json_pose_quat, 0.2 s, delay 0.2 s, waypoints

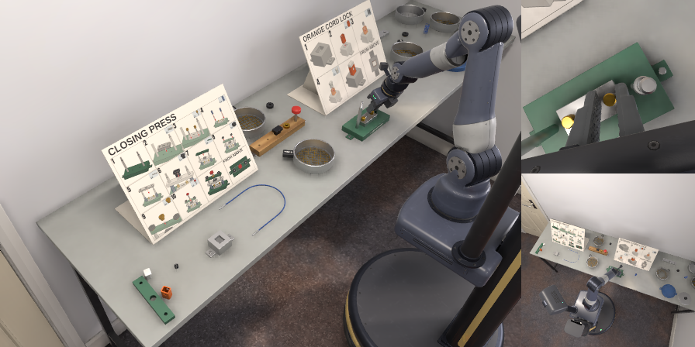R 474 -143 62, 42 -10 -90, -23 -97 0, 19. Base. Camera -168 1090 1060, 49 -51 -71, -72 -70 0
{"arm": {"position": [0.474, -0.143, 0.062], "rotation": [0.025, 0.968, -0.110, 0.222], "gripper": 0.019}, "base": [0.000, 0.000, 0.000]}

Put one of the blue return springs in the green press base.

{"arm": {"position": [0.432, -0.157, 0.102], "rotation": [0.029, 0.969, -0.107, 0.222], "gripper": 0.045}, "base": [0.000, 0.001, 0.000]}
